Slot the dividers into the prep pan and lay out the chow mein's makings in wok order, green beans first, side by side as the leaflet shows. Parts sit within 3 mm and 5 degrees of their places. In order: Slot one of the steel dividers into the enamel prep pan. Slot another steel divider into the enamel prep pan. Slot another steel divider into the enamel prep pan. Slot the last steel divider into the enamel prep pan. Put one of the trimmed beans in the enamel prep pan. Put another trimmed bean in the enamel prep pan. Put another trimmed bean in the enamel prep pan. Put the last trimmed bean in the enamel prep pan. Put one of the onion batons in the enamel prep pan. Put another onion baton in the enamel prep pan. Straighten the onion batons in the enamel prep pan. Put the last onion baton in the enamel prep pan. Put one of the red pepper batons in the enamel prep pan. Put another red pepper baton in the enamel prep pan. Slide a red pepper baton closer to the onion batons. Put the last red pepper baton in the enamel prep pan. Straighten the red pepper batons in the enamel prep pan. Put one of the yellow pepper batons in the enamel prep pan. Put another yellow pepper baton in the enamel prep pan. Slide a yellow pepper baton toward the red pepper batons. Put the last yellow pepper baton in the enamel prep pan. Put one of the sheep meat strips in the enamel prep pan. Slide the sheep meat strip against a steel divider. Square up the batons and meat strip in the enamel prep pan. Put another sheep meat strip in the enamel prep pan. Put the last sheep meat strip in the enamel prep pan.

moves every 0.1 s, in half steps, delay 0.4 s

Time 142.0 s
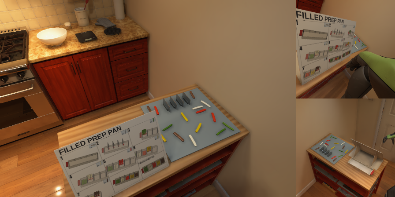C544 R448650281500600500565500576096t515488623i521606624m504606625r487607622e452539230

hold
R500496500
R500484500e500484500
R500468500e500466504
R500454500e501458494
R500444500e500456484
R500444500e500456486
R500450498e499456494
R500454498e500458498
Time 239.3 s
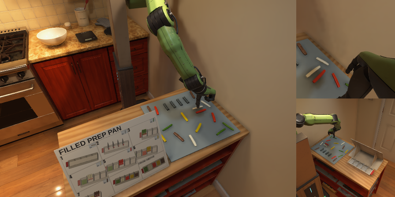C544 R578661413509600496585495553040t515508624i515582625m506544575r490540566e519559429

R549416473504502502500t500502500i500494499m500500499
R551416476504504500500t501514497i502480495m501500497r500500498
R553416480502506498500t500503499i500497499m501500500r500500501
R552414482502506498500t501515497i501489497m500500498r500500498
R552414486500506498500t499495502i498511503m500500502r500500501
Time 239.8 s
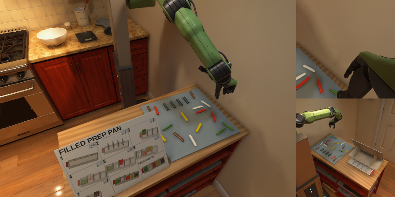C544 R590640405504600501583496556020t515522624i516571625m506544575r490540566e530551430

R552414488498508498500
R551412492496508500500
R549416495494506501500
R546420499494506501500
R540432500494504501500
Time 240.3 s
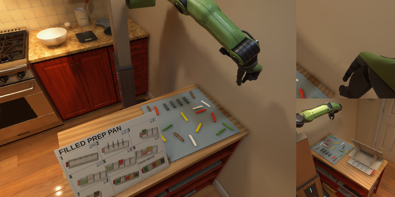C544 R605616400505600503586495551003t516533623i516559623m506544573r490540565e539543433

R532444502494504501500
R524458503
R518470504496502500500
R512482501
R504492500
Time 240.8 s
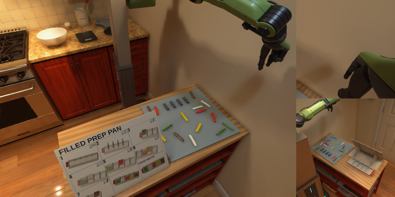C544 R619593398504600497589498546016t515525625i515569626m507544575r490540566e550533439

hold
hold
hold
R500504502
R500510502e500510500
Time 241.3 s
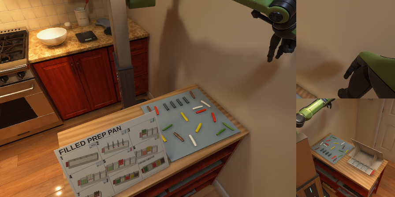C544 R622587399504600495589499545016t515525625i515569626m507544575r490540566e552531440

R500518500e500520500
R500524500e500528500
R500530500e500532500
R500536500e500538500
R500542502e500542500
R500548502e498544500
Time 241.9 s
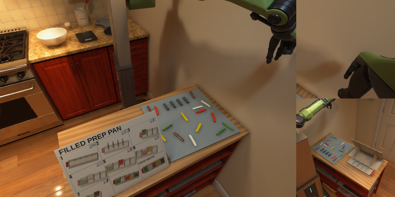C544 R622590399504600495589499545016t515525625i515569626m507544575r490540566e552535440

R500554500e498544498
R500550500e498544498
R500542500e500542500
R500540500e500542500
R500540500e500542500
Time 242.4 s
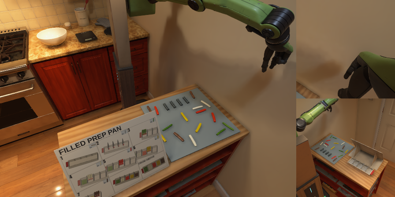C544 R622602399504600495589499545016t515525625i515569626m507544575r490540566e552547440

R500540500e500542500
R500542500e500542500
R500544500e500542500
R500540500e500542500
R500540500e500542500
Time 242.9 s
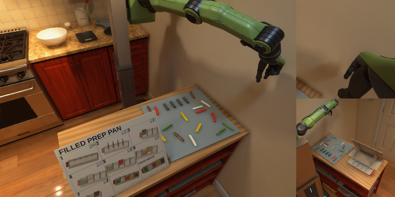C544 R622614399504600495589499545016t515525625i515569626m507544575r490540566e552559440

R500540502e500542500
R500542500e500542500
R500544500e500542500
R500542500e500542500
R500540500e500542500
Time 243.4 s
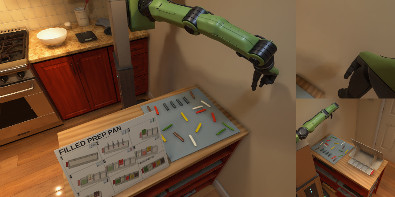C544 R622626399504600495589499545016t515525625i515569626m507544575r490540566e552570440

R500542500e500542500
R500540502e500542500
R500542500e500542500
R500542500e500542500
R500540500e500542500
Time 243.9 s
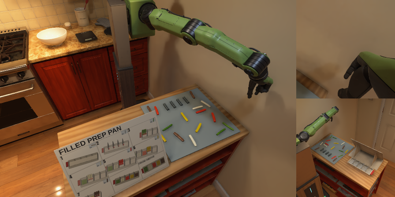C544 R622638399504600495589499545016t515525625i515569626m507544575r490540566e552582440

R500544500e500542500
R500544500e500542500
R500542500e500542500
R500540500e500542500
R500542502e500542500
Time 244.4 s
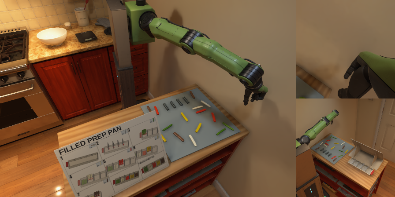C544 R622648399504600495589499545016t515525625i515569626m507544575r490540566e552592440

R500542502e500542500
R500540500e500542500
R500540500e500542500
R500542500e500542500
R500542500e500542500
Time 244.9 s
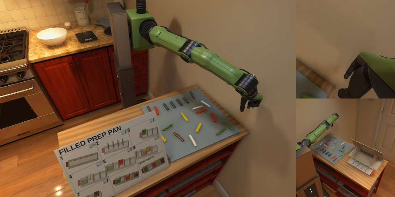C544 R622661399504600495589499545016t515525625i515569626m507544575r490540566e552606440

R500540500e500542500
R500534500e502540502
R500528502e502536502
R500522502e502528502
R500514502e500516500
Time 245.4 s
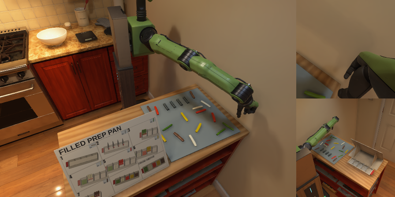C544 R622673399504600495589499545016t515525625i515569626m507544575r490540566e552618440

R500508502e500508500
hold
hold
R500500500
hold
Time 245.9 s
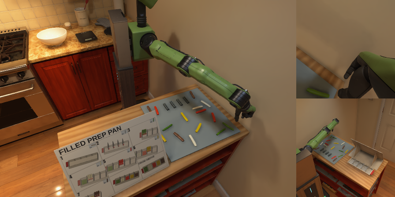C544 R622679399504600495589499545016t515525625i515569626m507544575r490540566e552624440

hold
R498510500
R496522502
R492534501502502502500
R490546501
R488556501500502500500
R488560503500504500500
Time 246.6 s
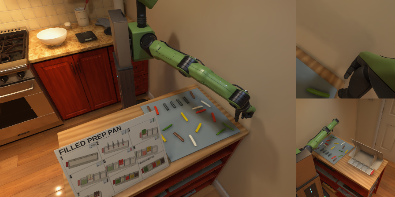C544 R622681399504600495589499545016t515525625i515569626m507544575r490540566e552624440

R492554503498504500500
R496544504496502500500
R498532502496500500500
R498520502496500498500
R500510500
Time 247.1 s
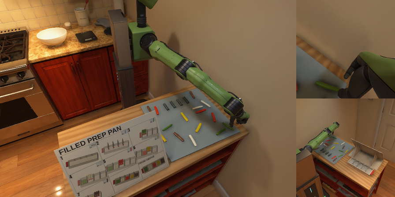C544 R619695399502600496591500542016t515525625i515569626m507544575r490540566e548628437

hold
hold
Rt500507500i500494500
R502504502498498502500
Rt500507500i500494500
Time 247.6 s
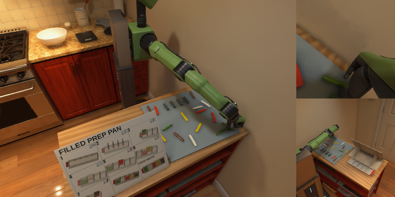C544 R619701399504600492591500542016t515525625i515569626m507544575r490540566e547629436

R500504502500500500500t500506500i501493500
R498504500t500505500i501493500
Rt500506499i501492499
Rt500506499i501491499
Rt500505500i501492500
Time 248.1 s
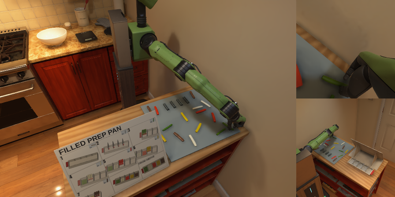C544 R619700399504600492591500542006t515532625i515564626m507544575r490540566e548629437

Rt500501500i500497500
Rt501503499i501494498m500500499r500500499
Rt501506497i501492496m500500497r500500497
hold
Rt501509497i502491497m500500497r500500497
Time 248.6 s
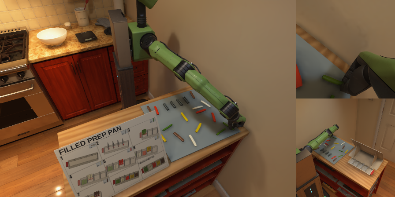C544 R619700399504600492591500542000t515538625i516557627m507544575r490540566e548629437

Rm500500497r500500497
Ri501492498m500500497
Rm500500497r500500497
hold
Rt501508498m500500497r500501498
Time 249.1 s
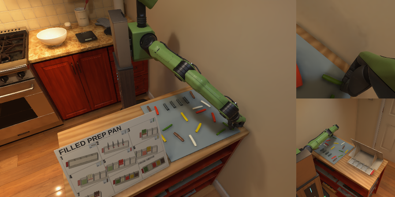C544 R619701399504600492591500542000t515538624i516556626m507544571r490540562e547629437

hold
R498494500e500492500
R498482500m500501498r500501499e500478500
R500474502e500472500
R500478502i501495498e500480500
hold
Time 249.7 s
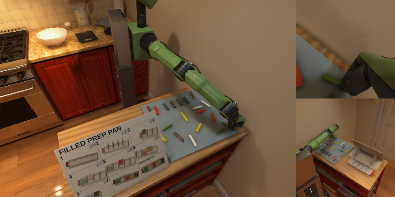C544 R619700399503600492591500542000t515539624i516555626m507544566r490541558e547628437

R500500500
hold
hold
hold
hold
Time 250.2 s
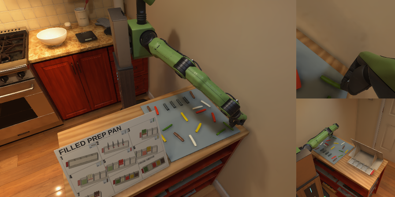C544 R619696399503600492591500542000t515541624i517552625m507545565r490542558e547624437

hold
Rt500501499i500498499m500499501r500500501
Rt500493500i499507500m500500502r500499504
Rt500485501i499515501m500499504r500498507
Rt500484501i499516501m500499508r500498507
Ri499512501
Rt500495500i499505500r500500502
Rm499500502
hold
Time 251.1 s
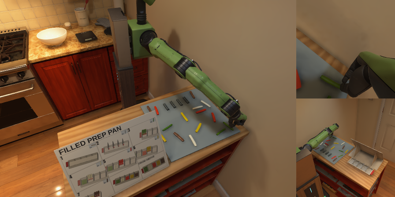C544 R619696399503600492591500542006t515532624i516562625m507544568r490540563e547624437

R500496502500498500500
R500492502498494500500
R498488502498490498500
R498484504498486498500
R498484502498486498500t500501500
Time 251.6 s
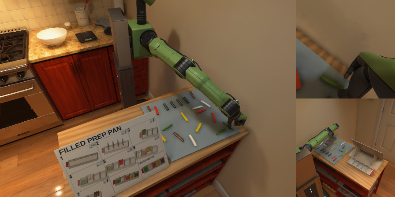C544 R619696399503600492590500543017t515524624i515569626m506543574r490540566e547624437

R498488502498490500500
R498494502500494500500
hold
hold
hold
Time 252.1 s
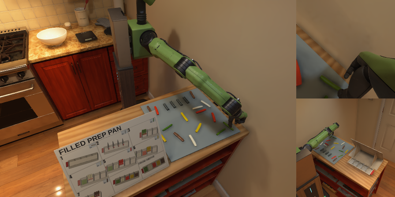C544 R618692400506599490585500552017t515525624i515569626m506543574r490540566e548623437

R500506500e500506500
R500520500e500522500
R500534500e500534500
R500538500e500538500
R500530500e500530500
R500514500
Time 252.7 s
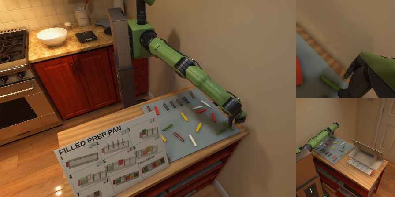C544 R618693400506599491585500553016t515525624i515569626m506543574r490540566e548624437

hold
hold
hold
hold
R502500500t500503500i500497500
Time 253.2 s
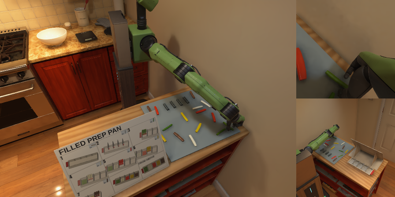C544 R618700400506599491585500553016t515525624i515569625m506543574r490540566e548632437

R502502500498498500500t500505500i500495500
hold
Rt500504500i500495500
Rt499504500i500494500
Ri501494500
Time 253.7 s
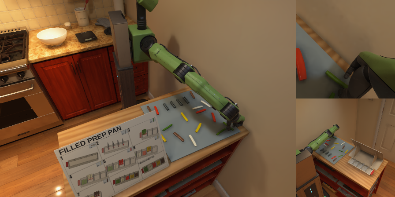C544 R618701400506599490584500554013t515527624i515568626m506543574r490540566e548633437

Rt500504500i501493500
Rt500504500i501493499
Rt500504500i501492499
Rt500504500i501493499
Rt500504500
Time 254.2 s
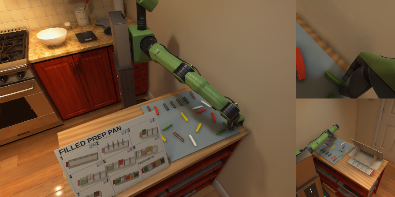C544 R619700400507599490584500554005t515533624i516562626m506543574r490540566e548632437

Rt500501499i500498499
Rt501505498i501495498m500500499r500500499
Rt501507497i501493497m501500497r500500497
Rt501507498
Rm500500497r500500497
R500500500m500500497r500500497
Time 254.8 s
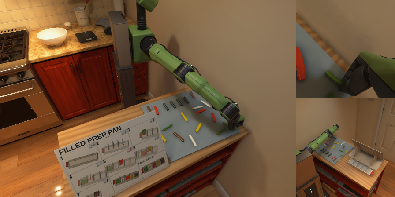C544 R619701400506599490584500554000t515536624i516556626m506543574r490540566e548632437

R500498500m500500497
R500490500m500500497r500500497e500488500
R500480500e500478500
R500472502m500500497r500501498e500472500
R500466502e500466500
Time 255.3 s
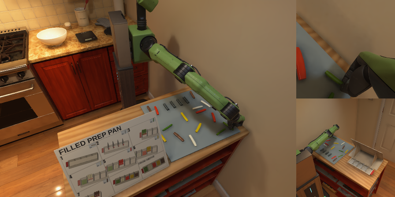C544 R618701400506599490584500554000t515537624i516555625m506544570r490540561e548632437

R500460502e500460500
R500452502m500501498r500501499e500456500
R498446502e502454500
R500444500e502454502
R500452500e502456500
